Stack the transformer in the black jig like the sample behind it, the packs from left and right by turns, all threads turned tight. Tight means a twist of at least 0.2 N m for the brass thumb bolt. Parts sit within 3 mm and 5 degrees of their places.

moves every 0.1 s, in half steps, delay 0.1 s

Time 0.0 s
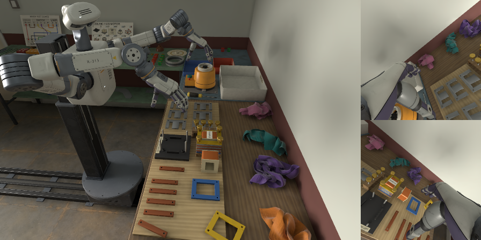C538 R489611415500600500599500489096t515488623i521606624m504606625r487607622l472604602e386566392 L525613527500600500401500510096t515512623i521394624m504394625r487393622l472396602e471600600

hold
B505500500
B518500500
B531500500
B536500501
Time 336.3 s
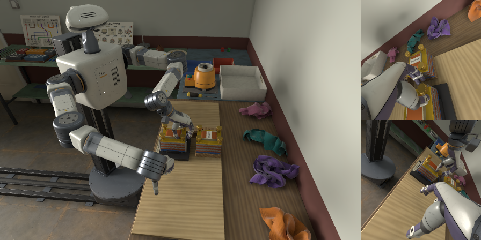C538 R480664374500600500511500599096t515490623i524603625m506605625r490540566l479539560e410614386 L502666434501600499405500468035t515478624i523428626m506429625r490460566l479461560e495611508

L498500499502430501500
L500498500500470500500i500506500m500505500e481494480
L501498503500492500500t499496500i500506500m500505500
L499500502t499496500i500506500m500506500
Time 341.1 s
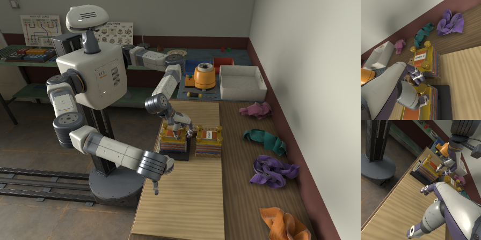C538 R480664374500600500511500599096t515490623i524603625m506605625r490540566l479539560e410614386 L502666434500600499418500443034t515478624i524429626m506429625r490460566l479461559e489613500

L497502501500466500500i500506500m500505500
L502500501500490500500t500497500i500506500m500505500
Lt500497500i500506500m500505500
Lt500497500i500506500m500505500
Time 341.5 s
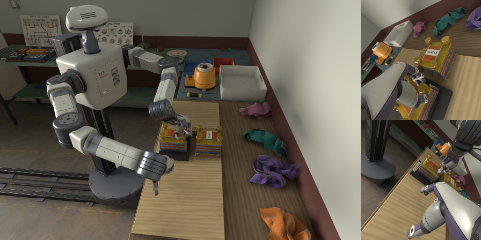C538 R480664374500600500511500599096t515490623i524603625m506605625r490540566l479539560e410615386 L502666435501600500434500425023t515473624i524436626m506435626r490460566l479461559e486612497

L498500499t500499501i500501500m500500499
L498500499500510500500t501490498i499506498m500506498r500500499
L498502499500546500500t502479493i498512496m499511495r500500497l500500497
L498502499500588500500t503471488i497517493m499516493e548474555
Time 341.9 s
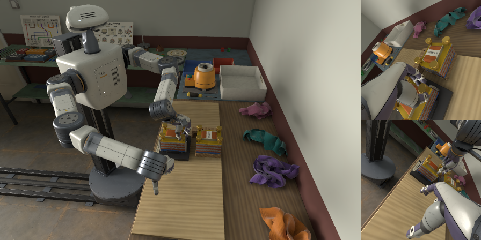C538 R480664374500600500511500599096t515490623i524603625m506605625r490540566l479539560e410615386 L502666435501600500433500426021t515472625i524437626m506436625r490460566l479461559e486612498

L500500500500610500500r500500497l501500497
L500500500500614500500t502472489i497518494m500517493r500500497l501499498
L500500500500614500500i497517494m500516493l501499498e557502592
L500500500500614500500r500500497l500500498
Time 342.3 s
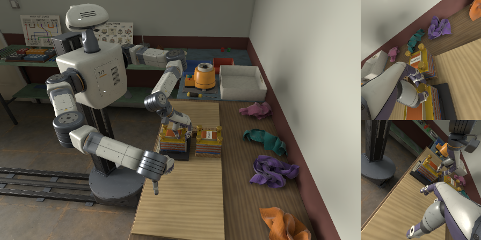C538 R480664374500600500511500599096t515490623i524603625m506605625r490540566l479539560e410614386 L502666434501600500401501487017t516470624i524439625m506438625r490460562l479460556e497607511

L500500500500612500500t502471488r500499497l500500498
L500500500500614500500e536504589
L500500500499610502500r500499497l500499498
L500500500499604502500
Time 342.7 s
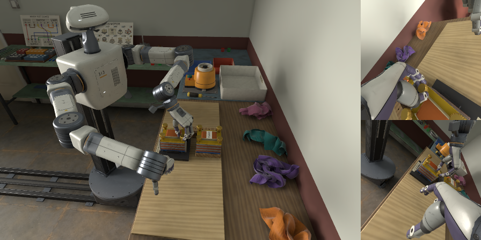C538 R480664374500600500511500599096t515490623i524603625m506605625r490540566l479539560e410614386 L502666434501600500423501563017t516471624i524439626m506438625r490459559l479460553e506609530

L500500500499596502500
L500500500500588500500t501471488r500499499l500499499
L502500501500582500500
L503500499500582500500
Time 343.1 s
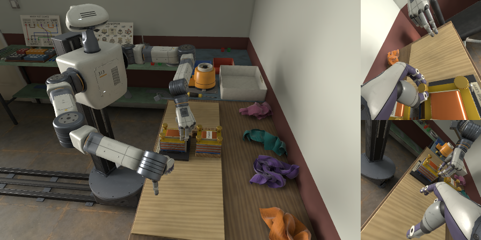C538 R480664374500600500511500599096t515490623i524603625m506605625r490540566l479539560e410614386 L501666435500600500481500598017t516470624i524439626m506438625r490459557l478459552e509612540

L503500499500582500500r500499499
L503500499500584500500
L503500499500592500500
L503500499500602500500
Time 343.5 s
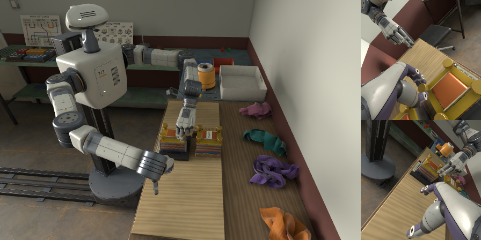C538 R480664374500600500511500599096t515490623i524603625m506605625r490540566l479539560e410614386 L501666435500600500538500593017t516471624i524439626m506438625r490458556l478458551e508620537

L503500499500608500500
L501500498500602500500t500476491i498513495m499512495
L501500498501534498500t500491497i499505498m500505498
L502500496503448499500t500501500i500499500m500499500e524498553
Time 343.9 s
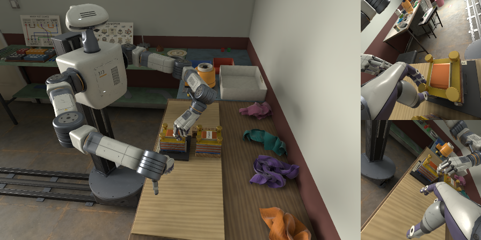C538 R480664374500600500511500599096t515490623i524603625m506605625r490540566l479539560e410614386 L502666435499600499590501544017t517470624i524439626m506438625r490458556l478458551e501624519

L503500499501400498500t499502500i499497500m500496500
L502500501500390500500t499504500i499495500m500495500e538478599
L500500500500400500500t499508500i500490500m500491500r500502503l500500502
L498500499499410502500t499506500i500490499m500493500r500502506l501502505e517452554
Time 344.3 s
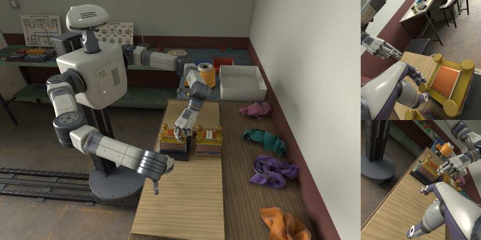C538 R480664374500600500511500599096t515490623i524603625m506605625r490540566l479539560e410614386 L502666435500600500548500587025t516474624i523435626m506434625r490458556l478458551e508620536

L498500499499416502500t499502500i500495499m500496500r500501505l500501503
L499500502500418500500r500500503l501502505
L497500501500420500500i500502500r500500502l500501504e500480504
L498500499500416500500r500500502
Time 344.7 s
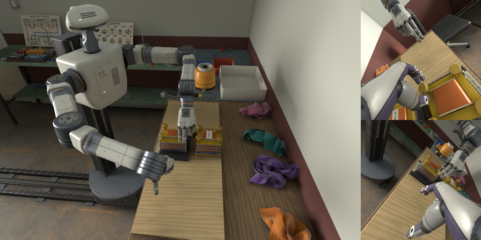C538 R480664374500600500511500599096t515490623i524603625m506605625r490540566l479539560e410614386 L502666435500600500491500600035t515478624i524428625m506429625r490459561l478460556e509611541

L501500498500410500500r500500502
L501498498500402500500r500500502l501500501
L501500498500396500500r500500502
L501500498500388500500r500500502e470490416
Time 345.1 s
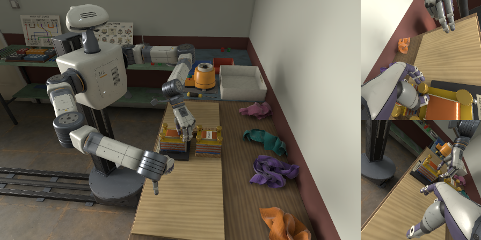C538 R480664374500600500511500599096t515490623i524603625m506605625r490540566l479539560e410614386 L502666435499600500432500574034t515478624i524429625m506429625r490459564l479461559e506610532

L501500498500386500500
L498500499500384500500
L498502499502384501500e447510403
L500500500502386501500
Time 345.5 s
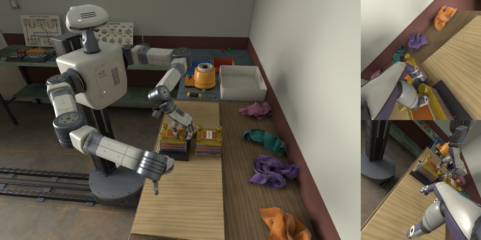C538 R480664374500600500511500599096t515490623i524603625m506605625r490540566l479539560e410615386 L502666434500600498401500513034t515478624i524429625m506429625r490459565l479461559e501610518

L500500500502386501500
L497502501502390501500t500496500i500504500m500505500e437514421
L497502501502424501500e453496448
L498498499502464501500i500504500m500505500
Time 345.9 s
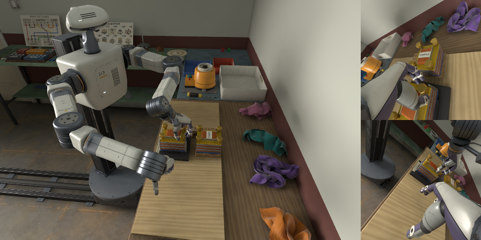C538 R480664374500600500511500599096t515490623i524603625m506605625r490540566l479539560e410614386 L502666434501600499427500431031t515476624i524431625m506431625r490459565l479461559e487612499

Lt500497500i500504500m500505500
L500500500500498500500t500497500i500504500m500505500
Lt500497500i500504500m500505500
Lt500497500i500504500m500500499
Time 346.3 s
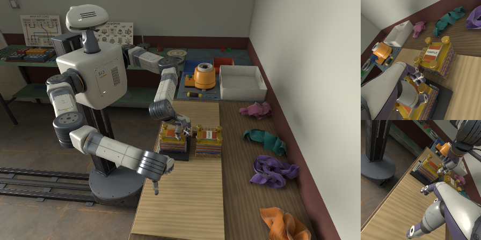C538 R480664374500600500511500599096t515490623i524603625m506605625r490540566l479539560e410614386 L502666435500600500434500425022t515473624i524435625m506436626r490459565l479461559e486612497

L500500500500506500500t500501500i500504500m500499499
L500500500500542500500t500491498i499504499m500507498e523480526
L500502500500584500500t501482494i498508497m499512496r500500497l500500497
L500500500500608500500
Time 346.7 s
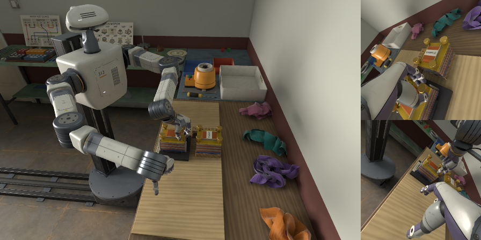C538 R480664374500600500511500599096t515490623i524603625m506605625r490540566l479539560e410615386 L502666434501600500420500440020t515471624i524437626m506436625r490459565l479461559e490609503

L500500500500612500500t502480494i499509497m500511496
L500500500500614500500t501478492i499511496m500512495r500500497l501499498e558500590
L500500500500616500500t501481494i499509497m500510496l501499498
L500500500500614500500r500500497l501499498
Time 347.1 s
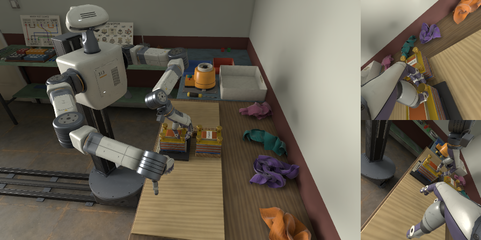C538 R480664374500600500511500599096t515490623i524603625m506605625r490540566l479539560e410614386 L502666434500600500400500506018t516470624i524438625m506437625r491460562l479461556e499607516

L500500500500612500500t501479493m500511495r499500497l500500498e537508592
L500500500499608502500t501476491i498511496m500512494l500500498
L500500500499604502500t501473490i498512496m500514494r500499497l500500498e520510566
L500500500499596502500t501472489i498513496r500499498l500499498
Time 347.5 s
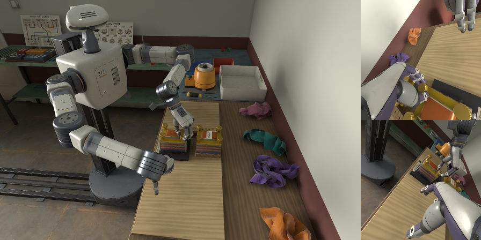C538 R480664374500600500511500599096t515490623i524603625m506605625r490540566l479539560e410614386 L502666435500600500435500576018t516470624i523438625m506438625r490460559l479460553e507609534

L501500498499588502500
L501500498499584502500m499515493r499499499l500499499
L501500498498582499500
L501500498498582499500
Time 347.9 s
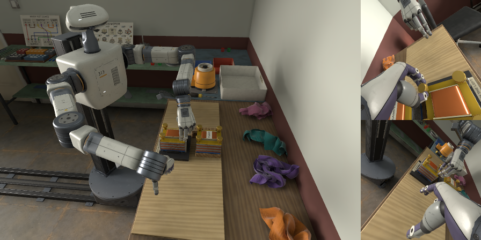C538 R480664374500600500511500599096t515490623i524603625m506605625r490540566l479539560e410614386 L502666435499600500501500600018t516470624i523438625m507438625r490458557l478459551e509615540

L501500498500584500500r500498499
L501500498500592500500
L501500498500600500500
L501500498501608498500
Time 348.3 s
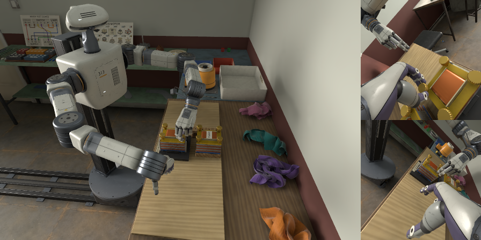C538 R480664374500600500511500599096t515490623i524603625m506605625r490540566l479539560e410614386 L502666435500600500552500586018t516470624i523438625m507438625r490457556l478458551e507622534

L501500498501608498500t500476491i499511496m499512494
L499500497500540500500t500490497i499505498m499505498
L501500498502456501500t500501500i500499500m500499500e520500547
L502500501503404499500t499502500i499497500m500497500
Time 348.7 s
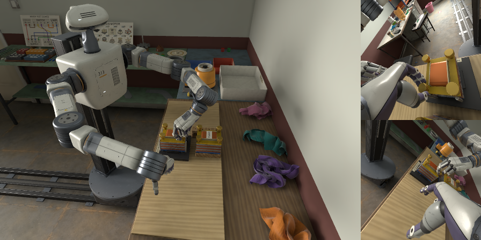C538 R479664374500600500511500599096t515490623i524603625m506605625r490540566l479539560e410614386 L502666435500600499588501547018t517471624i524438625m506438625r490457556l478458551e503624522

L500500500502392501500t499504500i499495500m501495500e537480596
L498500499500398500500t499507500i499492500m500492500r500502503l500501502
L498500499500408500500t499507500i500492500r500501503l501502505e518450561
L497500501500416500500t499503500i501496500r500502507l500501504
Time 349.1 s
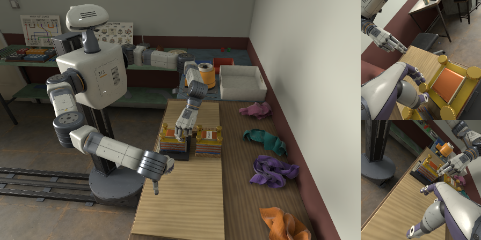C538 R480664374500600500511500599096t515490623i524603625m506605625r490540566l479539560e410614386 L502666434500600500543500590028t516475624i523432625m507433625r490457556l478459551e508620536

L499500502500418500500m500499500r500501504l500501502
L500500500500420500500l500500502e500478504
L501500498498418499500r500500502
L499502497499410502500
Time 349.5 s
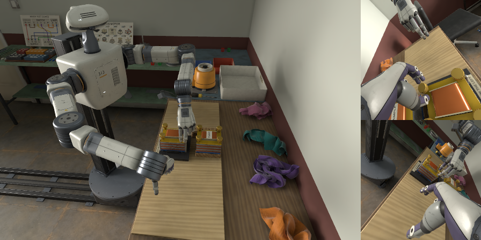C538 R480664374500600500511500599096t515490623i524603625m506605625r490540566l479539560e410614386 L502666435500600500479500598035t515478624i524428625m507428625r490459562l478460556e508611540

L499500497500404500500r500500502l500500502
L498500499500396500500r500500502
L500498500500390500500
L503500499500386500500l501500501e463494408
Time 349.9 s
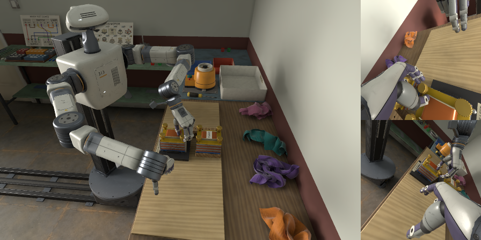C538 R480664374500600500511500599096t515490623i524603625m506605625r490540566l479539560e410614386 L501667435500600499427500568035t515478624i524428625m507428625r490459564l478460558e506609532

L501500498502386501500r500501501
L500500500503384499500
L497500501502386501500l500501501
L498500499502384501500e439522413
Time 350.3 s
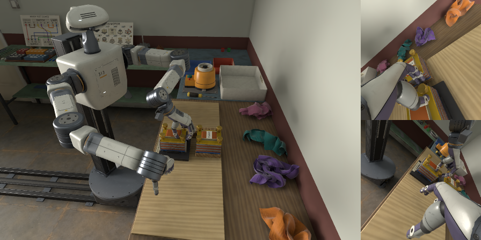C538 R480664374500600500511500599096t515490623i524603625m506605625r490540566l479539560e410615386 L502666434500600499400500495035t515478624i524428625m507428625r490460566l479460559e498610514

L497502501502386501500t500497500i500503500m500504500e434508417
L497500501502420501500t500496500i500505500m500505500e451492444
L499500502502460501500m500505500
L502500501500488500500t500497500i500505500m500505500
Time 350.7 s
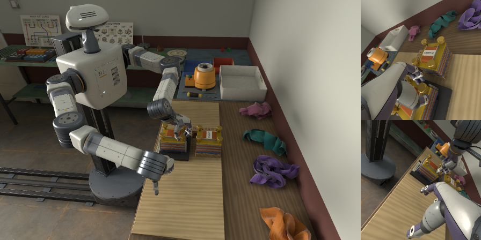C538 R480664374500600500511500599096t515490623i524603625m506605625r490540566l479539560e410614386 L501666434500600499429500429030t515476624i524431625m507431625r490460566l478461560e487612499

L500500500500496500500t500497500i500505500m500505500
Lt500497500i500505500m500505500
Lt500497500i500505500m500501500
L500502500500504500500t500496500i499500500
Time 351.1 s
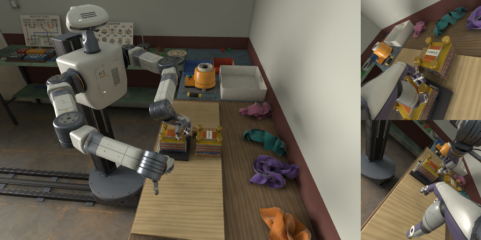C538 R480664374500600500511500599096t515490623i524603625m506605625r490540566l479539560e410615386 L502666435500600500434500425022t515473624i524436625m507436626r490460566l478461560e486612497

L500502500500532500500t500497499i499502499m499504498
L500500500500566500500t501486496i498508497m499510496r500499498l501499498e536476541
L500500500500588500500t502476491i498515495m499515494r500500497
L500500500500594500500t502472489i498516494m499516493l501499497
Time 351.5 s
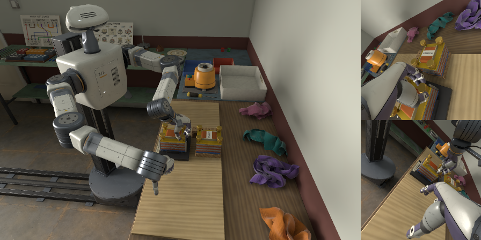C538 R480664374500600500511500599096t515490623i524603625m506605625r490540566l479539560e410614386 L502666435500600500419500441020t516471624i523437625m506437625r490460566l478461559e489610501

L500500500500592500500t502472489r500500497
L500500500500594500500i498515495r500500497l500500498e547502574
L500500500500594500500r500500497l500500498
L500500500499594502500t501472489m501514494r500500497l500500498
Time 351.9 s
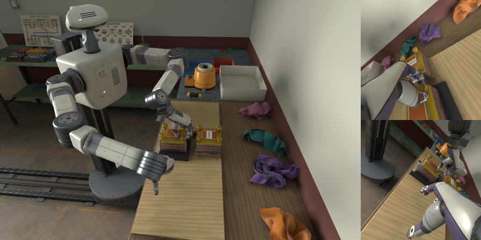C538 R480664374500600500511500599096t515490623i524603625m506605625r490540566l479539560e410614386 L502667435501600500400501504017t516470624i524438625m505438625r490460562l479460556e499607515

L500500500499592502500
L500500500500592500500r500499497l500499498e528504574
L500500500500592500500
L500500500500594500500
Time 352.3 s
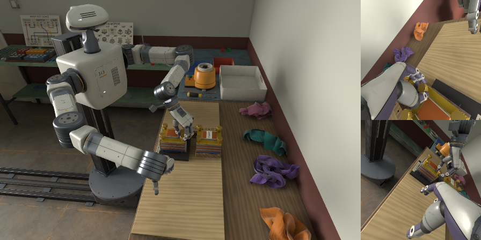C538 R480664374500600500511500599096t515490623i524603625m506605625r490540566l479539560e410615386 L502666435500600500430500571017t516470624i524439625m507438625r490459558l478460553e507609534

L500500500499590502500r500499498l500499498
L500500500497586501500e507514527
L501500498498582499500
L501500498498582499500r499499499
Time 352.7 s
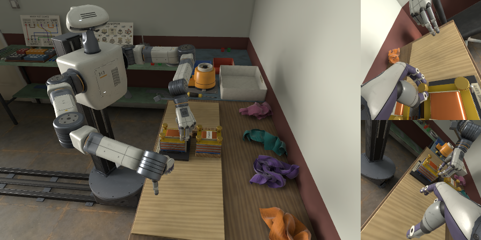C538 R480664374500600500511500599096t515490623i524603625m506605625r490540566l479539560e410615386 L502666435499600500485500599017t516470624i524439625m507438625r490458556l478458551e509613541

L501500498500582500500
L501500498500588500500
L501500498501594498500
L501500498500596500500
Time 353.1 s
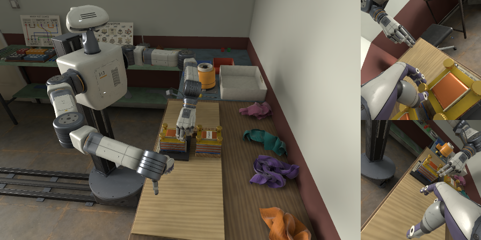C538 R480664374500600500511500599096t515490623i524603625m506605625r490540566l479539560e410615386 L502666435500600500536500593017t516470624i525439625m507438625r490458556l478458551e508620537

L501500498500596500500e467506413
L501500498500596500500
L498500499501572498500t500481494i498510497m499509497
L499500497503496499500t500496499i499503499m500502499e500492504
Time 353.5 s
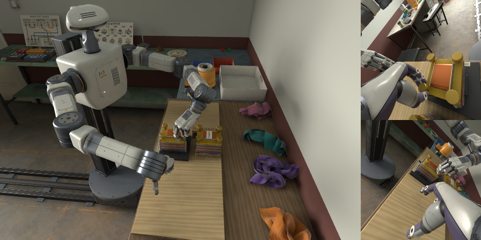C538 R480664374500600500511500599096t515490623i524603625m506605625r490540566l479539560e410614386 L502666435499600499590501544017t517470624i525439625m507438625r490458556l478458551e500622518

L501500498503428499500t500502500i500499500m500498500e535488578
L502500501501396498500t499503500i500496500m500496500
L500500500500392500500t499505500i500493500m500492500r500500501l500500501e534466595
L498500499499402502500t499507500i500491500m500491500r500500503l501502503
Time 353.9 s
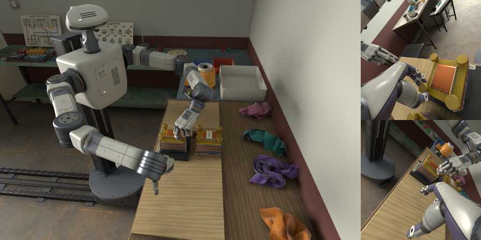C538 R480664374500600500511500599096t515490623i524603625m506605625r490540566l479539560e410615386 L502666434500600500560500580023t517474624i525436625m507435625r490458556l478458551e507618534

L497500501499416502500t499504500i499493500m500494500r500501503l500501503
L499500502500422500500i499497500r500502507l501502505e503438523
L499500502500422500500r500500504l500500503
L498500499500422500500r500500503l500500503e496458500
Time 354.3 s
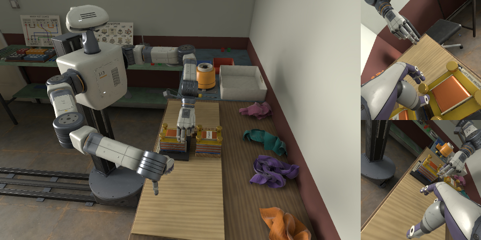C538 R480664374500600500511500599096t515490623i524603625m506605625r490540566l479539560e410614386 L502666435500600500503500600036t516478624i524428625m507428625r490460561l478460556e508606540

L498502499500420500500r500500502l500500502e499512488
L501500498500408500500r500500502e496530470
L503500499500394500500r500500502
L501498498500390500500r500500502l501500501
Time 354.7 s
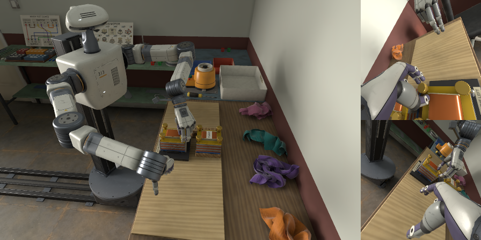C538 R480664374500600500511500599096t515490623i524603625m506605625r490540566l479539560e410614386 L502667435500600500453500588035t516478624i524428625m507428625r490459564l478460558e508608538

L499500497500386500500e468490415
L499500497500384500500
L500500500503384499500l500501501e451496401
L500500500503384499500
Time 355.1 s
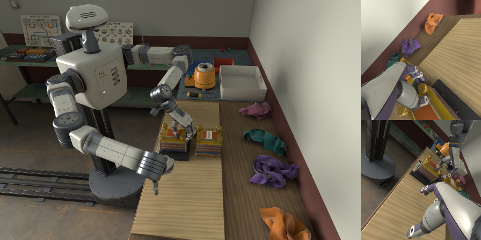C538 R480664374500600500511500599096t515490623i524603625m506605625r490540566l479539560e410615386 L502667434500600499404500529035t516478624i524428625m507428625r490459566l479460559e502608522

L500500500503386499500e441510412
L497502501502384501500
L498498499502394501500t499495500i500505500m500505500
L497500501502432501500
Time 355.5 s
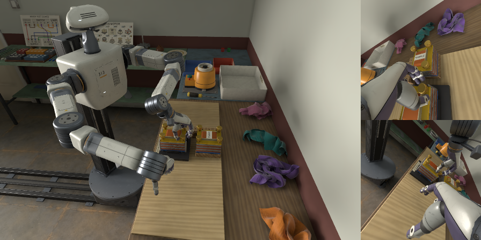C538 R480664374500600500511500599096t515490623i524603625m506605625r490540566l479539560e410615386 L502666434501600499419500442035t516478624i524429625m507428625r490459566l478461560e488612500

L499502502500468500500i500505500m500505500e481502483
Lt500496500i500506500m500506500
Lt500496500i500505500m500505500
Li500506500m500506500
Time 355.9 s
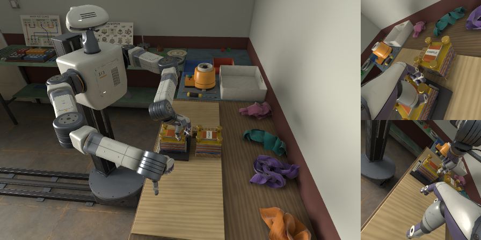C538 R480664374500600500511500599096t515490623i524603625m506605625r490540566l479539560e410615386 L502666435501600499434500425024t515473624i524434626m507434626r490459566l478461560e486612498

Lt500499500i499502500m500502499
L500500500502508501500t501488497i499507498m499507497r500500499l501499498
L500500500502540501500t503476492i498512496m499512494r500500497
L500500500500574500500t503470488i498515494m499515493l501499497
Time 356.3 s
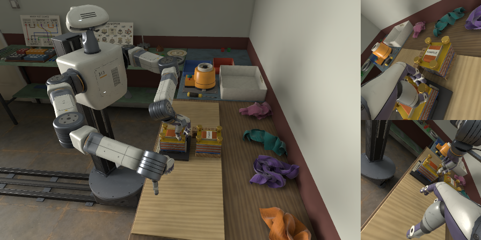C538 R480664374500600500511500599096t515490623i524603625m506605625r490540566l479539560e410615386 L502666435501600500432500427020t515472624i524437626m506436626r490459566l478461559e486612498

L500500500500590500500r500500497
L500500500500594500500t503471488i497516494m499516493r500500497l501500498
L500500500500592500500l500500498
L500500500499594502500r500500497l500500498e547498576
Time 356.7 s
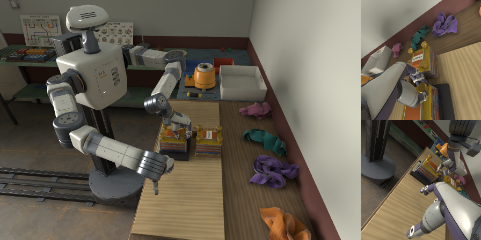C538 R480664374500600500511500599096t515490623i524603625m506605625r490540566l479539560e410615386 L502667435501600500403501476017t515470624i524438625m506437625r490459562l479460556e495608509

L500500500499594502500l500500498
L500500500500592500500
L500500500500592500500t502471488r500499497l500499498
L501500498500594500500e528506574
